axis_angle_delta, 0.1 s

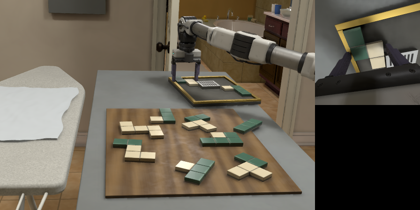R 571 -614 36, 0 0 -100, -100 0 0, 88. Base. Camera 1121 1035 495, -24 -92 -32, -97 24 4

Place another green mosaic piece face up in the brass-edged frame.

position: -0.1 0.0 0.6; rotation: -0.67 -0.73 -0.12 0.1; gripper: 9.3
base: 0.0 0.0 0.0
